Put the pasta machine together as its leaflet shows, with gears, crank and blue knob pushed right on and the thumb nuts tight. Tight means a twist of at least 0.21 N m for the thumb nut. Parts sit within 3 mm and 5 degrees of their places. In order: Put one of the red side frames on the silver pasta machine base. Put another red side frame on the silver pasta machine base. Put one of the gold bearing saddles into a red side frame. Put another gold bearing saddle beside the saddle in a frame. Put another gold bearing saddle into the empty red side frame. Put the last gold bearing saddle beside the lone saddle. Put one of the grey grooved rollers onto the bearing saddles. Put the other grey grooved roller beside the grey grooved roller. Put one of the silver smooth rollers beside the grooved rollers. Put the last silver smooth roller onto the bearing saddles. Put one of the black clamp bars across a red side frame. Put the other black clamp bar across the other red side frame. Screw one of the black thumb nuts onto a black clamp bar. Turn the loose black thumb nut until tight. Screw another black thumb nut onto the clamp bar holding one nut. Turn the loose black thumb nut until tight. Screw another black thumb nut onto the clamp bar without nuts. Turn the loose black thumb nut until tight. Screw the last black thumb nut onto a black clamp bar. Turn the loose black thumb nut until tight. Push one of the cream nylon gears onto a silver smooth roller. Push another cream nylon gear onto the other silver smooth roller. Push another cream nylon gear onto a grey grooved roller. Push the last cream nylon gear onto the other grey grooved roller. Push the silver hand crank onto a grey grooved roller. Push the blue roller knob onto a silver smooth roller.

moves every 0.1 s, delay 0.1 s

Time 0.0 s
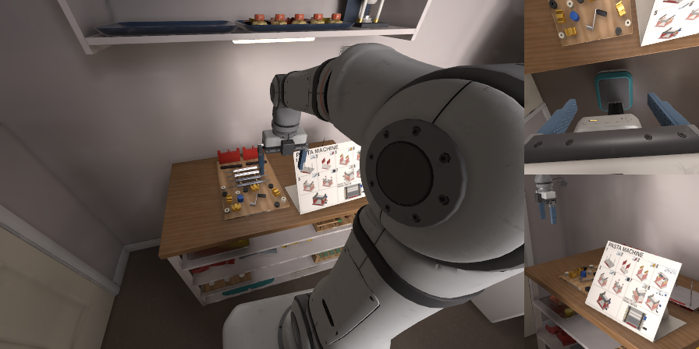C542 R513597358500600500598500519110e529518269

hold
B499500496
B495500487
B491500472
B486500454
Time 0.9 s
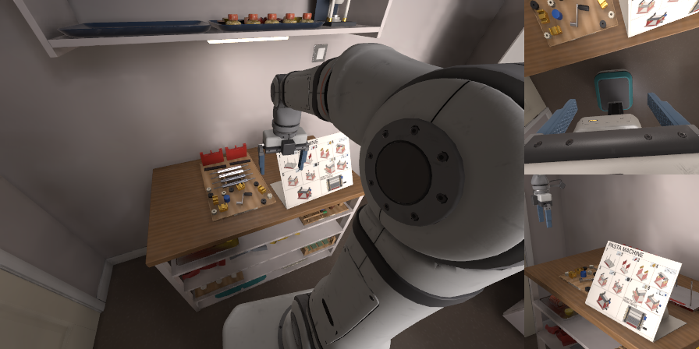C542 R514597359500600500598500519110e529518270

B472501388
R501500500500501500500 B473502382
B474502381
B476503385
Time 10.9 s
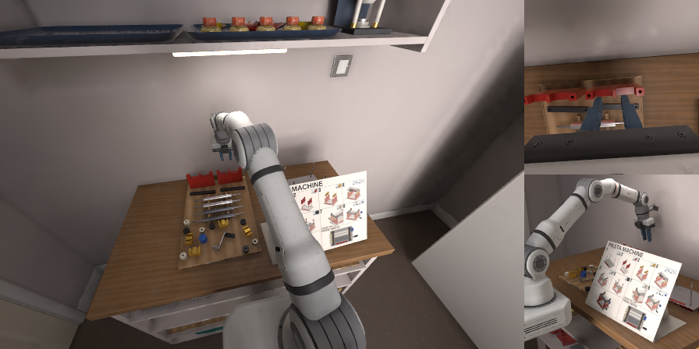C542 R453647438495598520598500522028e494565345

R501516500
R502531500
R503541501
R502538501500500499500
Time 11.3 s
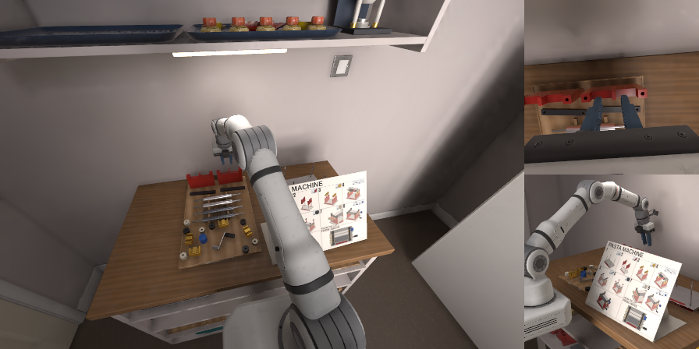C542 R454655438495598520598500522028e494567346

R502532500
R500525499
R500514500
hold
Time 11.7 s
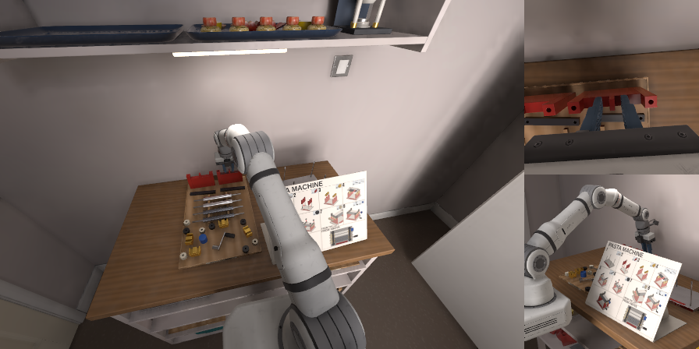C542 R454668438496598520598499522028e492573349

R500499500
R500499499500500500472
hold
R500500500
hold
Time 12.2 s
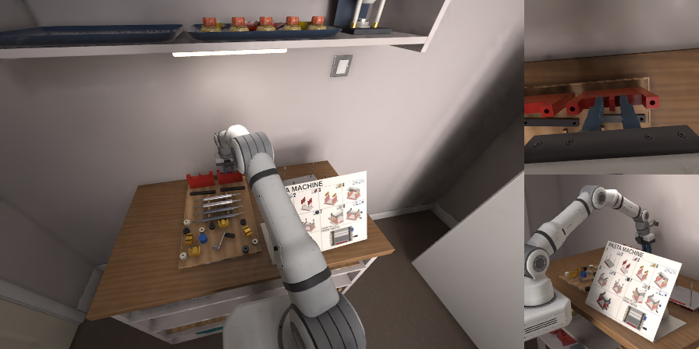C542 R454668438496598520598499522020e492573349

hold
hold
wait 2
R500488500
R502475499500499500500
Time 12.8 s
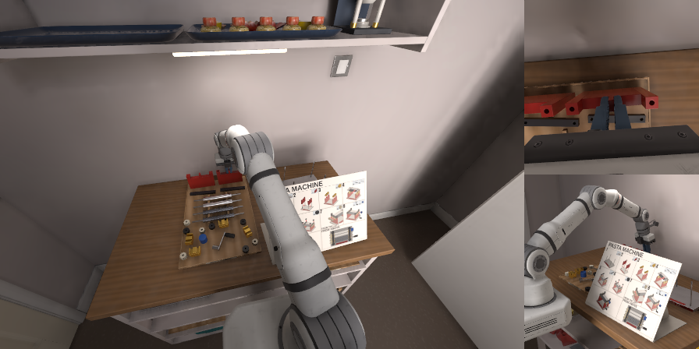C542 R454668439496598520598499522008e492573349

R511464497500494499500
R523461494498488498500
R536463492497481497500
R544466491496476496500
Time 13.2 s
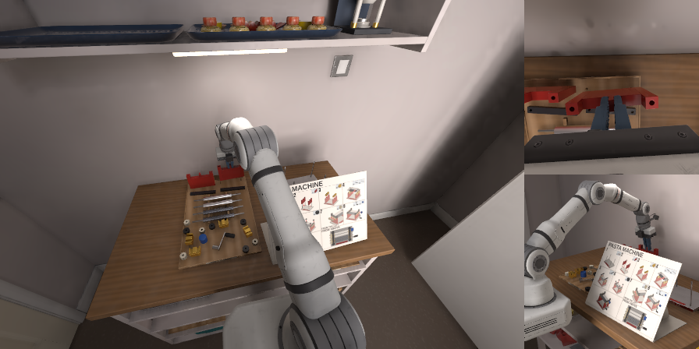C542 R459657437496598518595498530008e496566347

R548469488496472496500
R549470488496469497500
R550471488496467498500
R551472488496465499500
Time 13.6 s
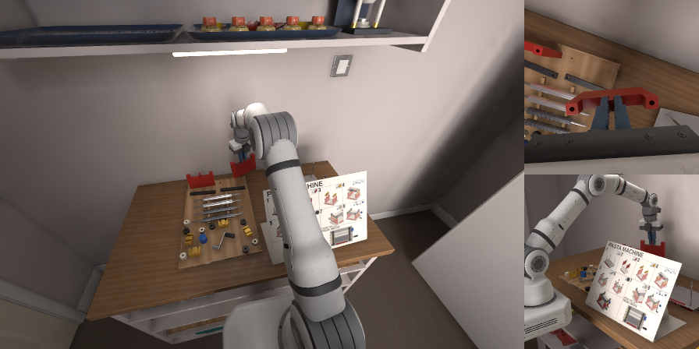C542 R477644433495599511577497563008e506556343

R550473488496464501500
R550475488497464502500
R551477488498464503500
R552478488499465504500
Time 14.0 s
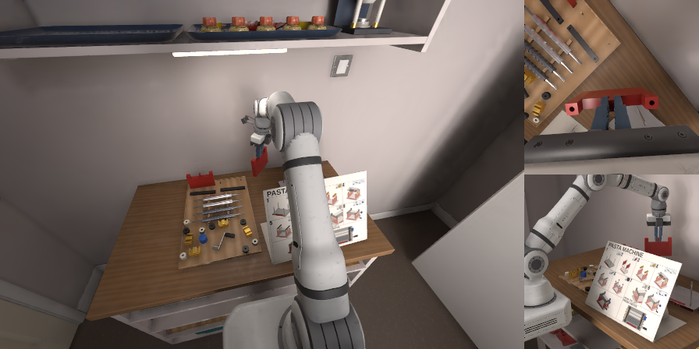C542 R497634429490600502538502593008e518549339

R553481488500468505500
R553485488501471505500
R550494489502475505500
R544502490502480504500
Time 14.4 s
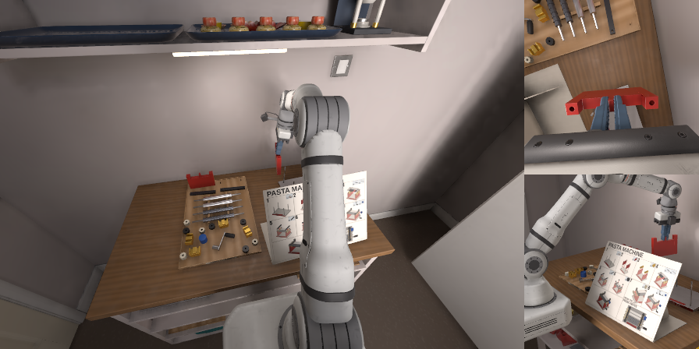C542 R519627424484599496493503600008e529545336

R529512494501487503500
R514517497500493501500
R503513499500497500500
hold
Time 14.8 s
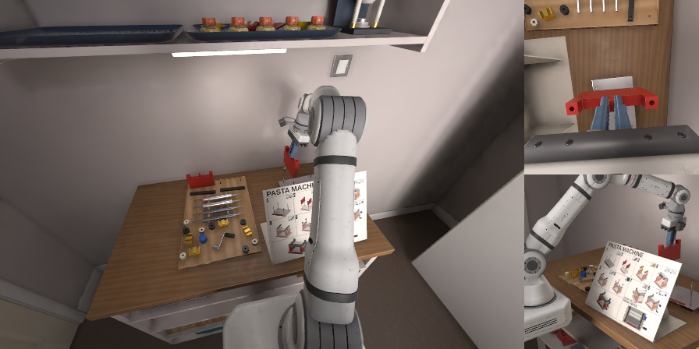C542 R531631421480598494473500596008e535545336

hold
hold
hold
R500501500
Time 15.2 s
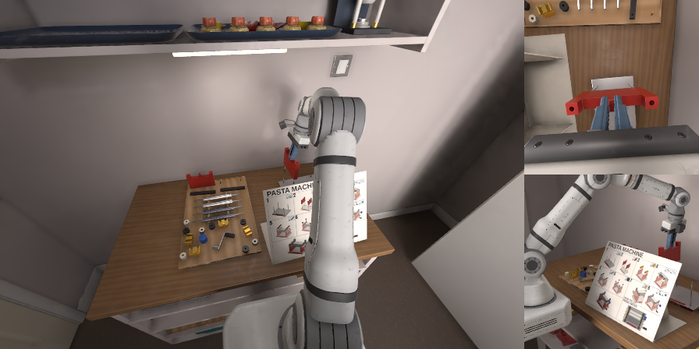C542 R531632421481598494472500596008e535546336

R500503499
R500505499500500501500
R500504499
R500504499
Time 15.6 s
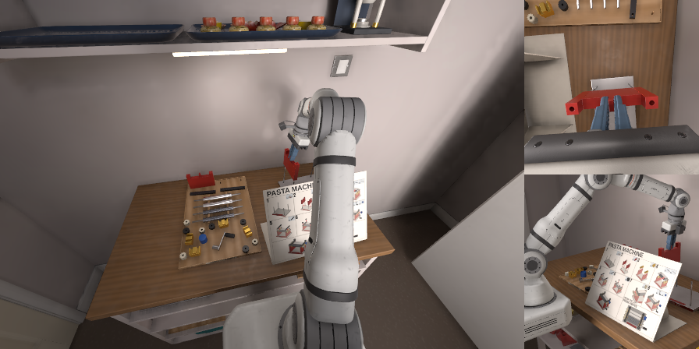C542 R531634421480598494472500596008e536546337

R500504500
R500505500
R500505500
R500504499
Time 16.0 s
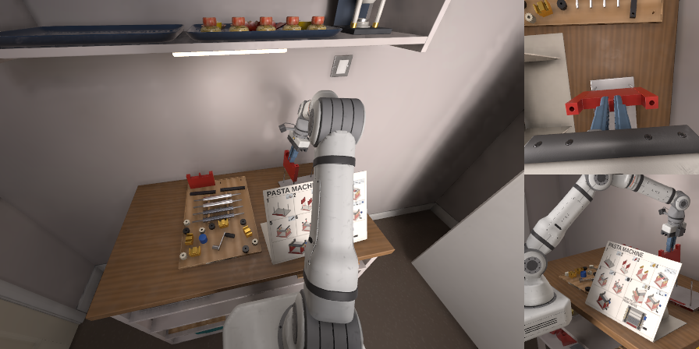C542 R531636421480598494472500596008e536547338

R500503499
R500504500
R500505500
R500504499
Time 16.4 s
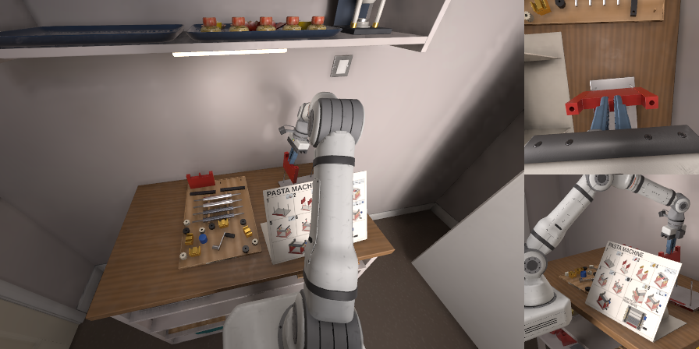C542 R531639421480598494472500596008e536547338

R500504499
R501503500
R500502501
R500500502
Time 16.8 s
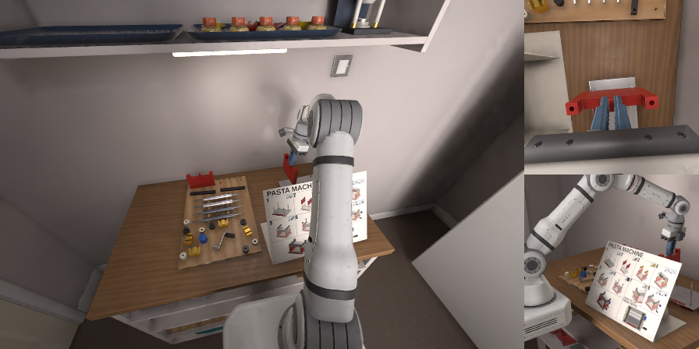C542 R531641421480598494472500596008e536548339

R498498500
R498498499
R499498497
R501498497
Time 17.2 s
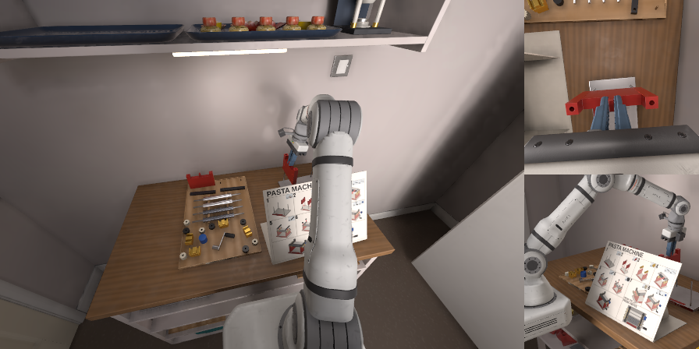C542 R531641421480598494472501596008e535548339

R502498497
R503498499
R502498501
R501499501
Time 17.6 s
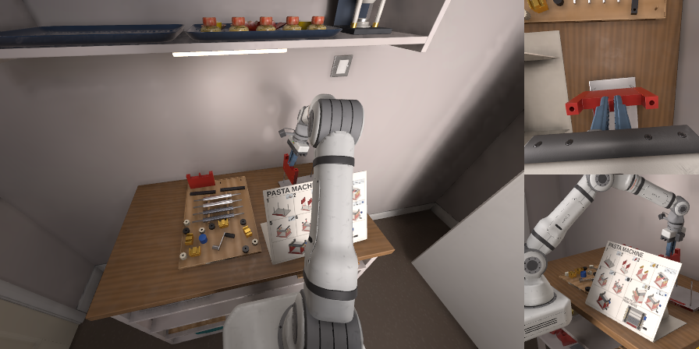C542 R532641421480598494472500596008e536548338

R500501501
R499503500
hold
hold
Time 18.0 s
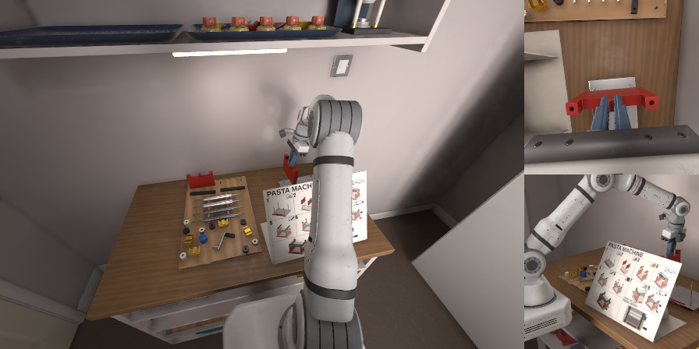C542 R532642421480598494472500596008e536548339

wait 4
R500498499
hold
hold
hold
R500512499
R500526499
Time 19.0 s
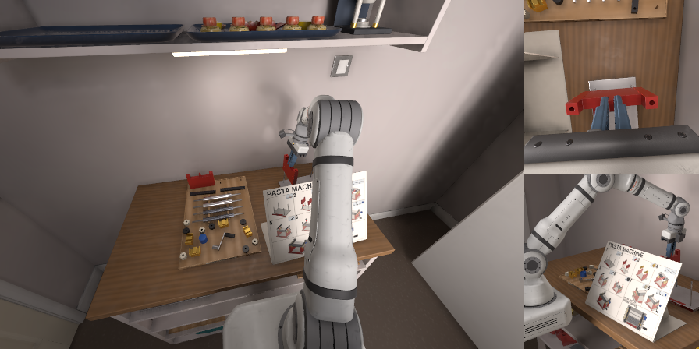C542 R531643421480598494472500596008e536548339

R500535500
R500535500
R500533499
R500530499
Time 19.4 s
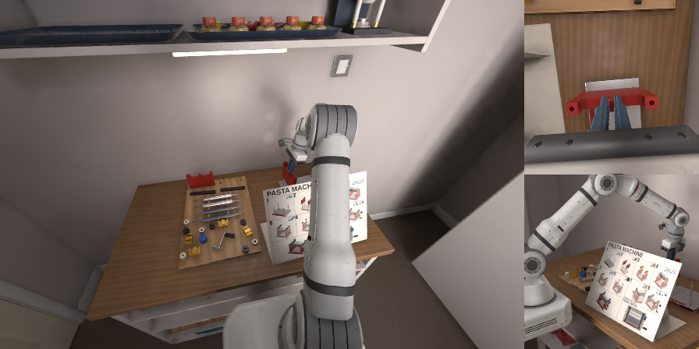C542 R531655421480598494472500596008e536553343

R501522500
R501513500
R501504499
R500500499
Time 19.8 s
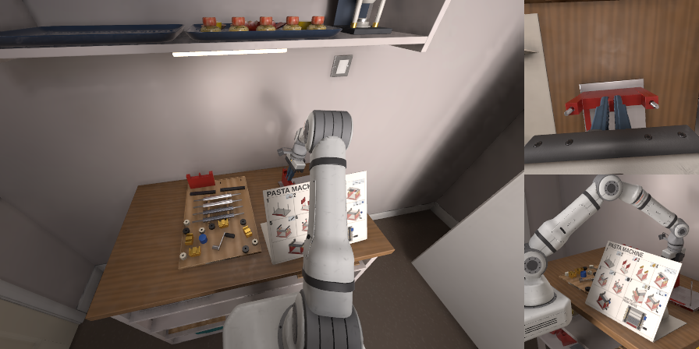C542 R531666421480598494472500596008e537557347

hold
hold
R500499500500500500524
hold
hold
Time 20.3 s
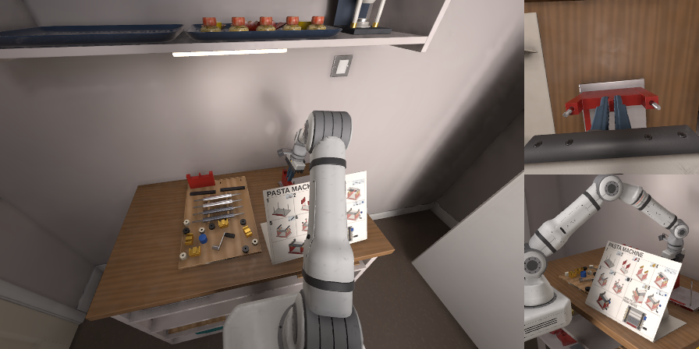C542 R531666421480598494472500596008e536557347

hold
hold
hold
R501494499
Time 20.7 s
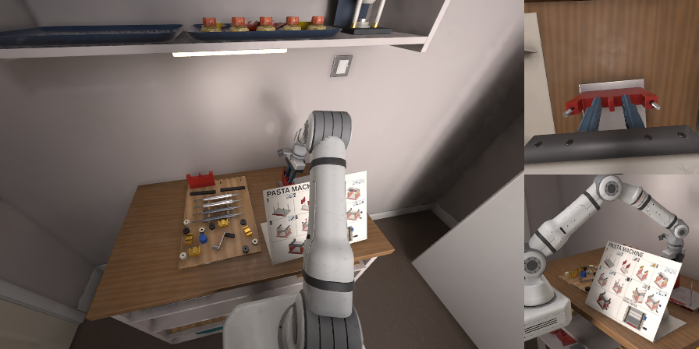C542 R531666421480598494472500596032e536557347

R502483500
R502473500500503499500
R502468500499508498500
R500474500497518496500
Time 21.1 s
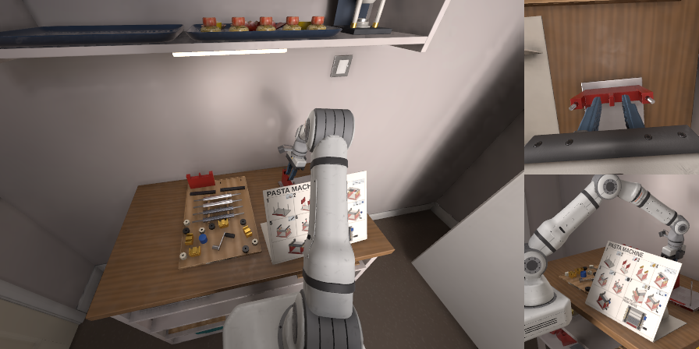C542 R532660421480598494473500596032e536555345

R500485500495530494500
R500494500494539493500
R500498500495543493500
R499499499496543493500
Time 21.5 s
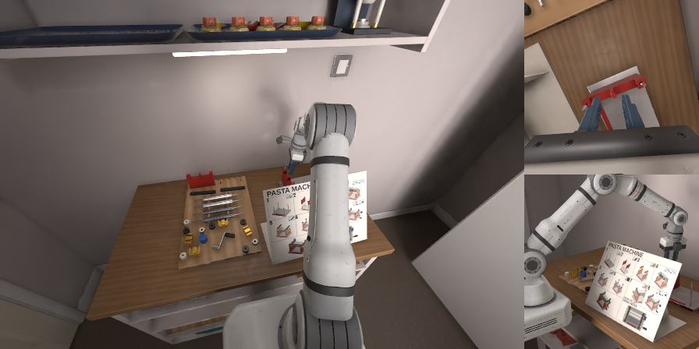C542 R532653421486599495518507598032e534551342

R499500499497543493500
R499500499498543493500
R500501500499543493500
R499503500500542494500
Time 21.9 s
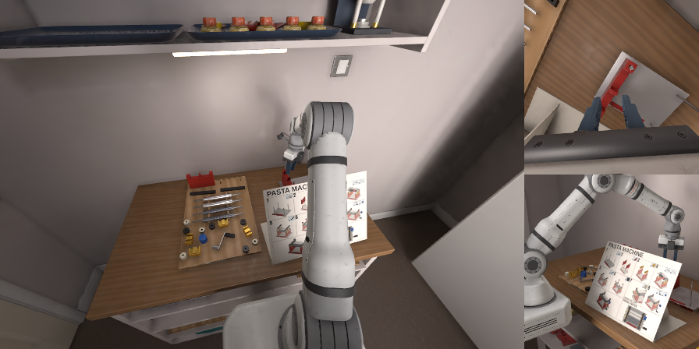C542 R532653421493600497566507575032e533550341

R499506500501539495500
R500511500501529497500
R501517500501515498500
R501517500
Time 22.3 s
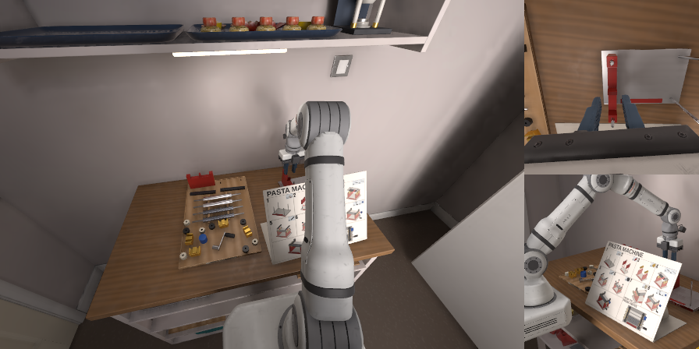C542 R532655421500600500595500532032e531550341

R500510500
hold
hold
R500508500
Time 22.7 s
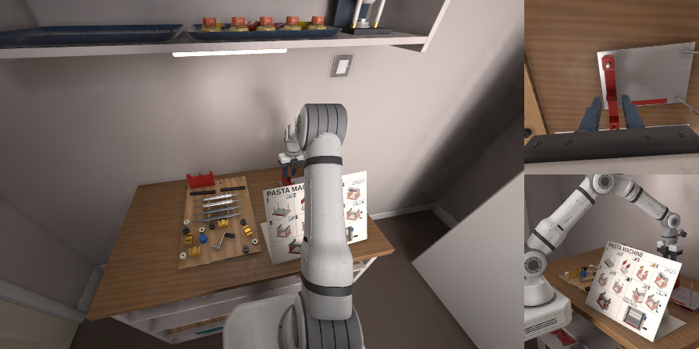C542 R532660421500600500596500528032e531551342

R500517500499500501500
R500523499
R500521500500500500500
R500519499
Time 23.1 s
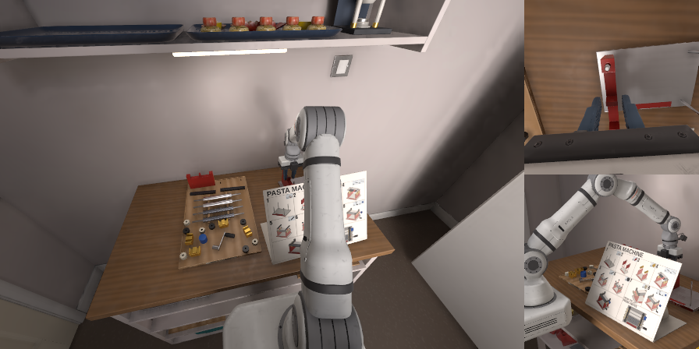C542 R532665421500600499596501528032e531554345

R500515500
R500510500
hold
hold
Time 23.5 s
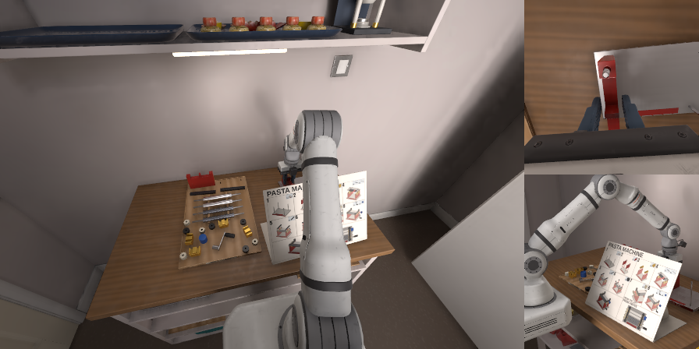C542 R532672421500600499596500528032e531557347

R500499500500500500468
hold
hold
hold
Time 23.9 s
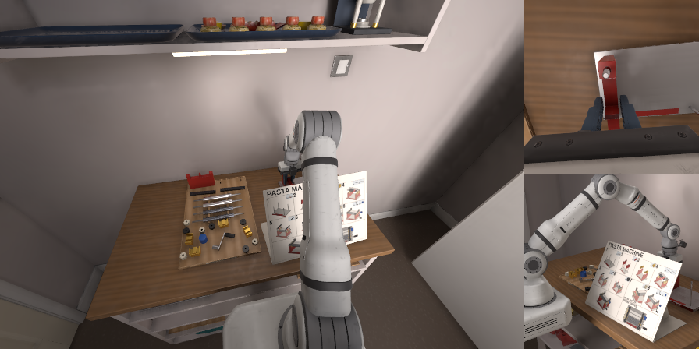C542 R532672421500600499596500528021e531557347

hold
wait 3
R491499493500498500500
R481498486500496500500
R471498481500495500500
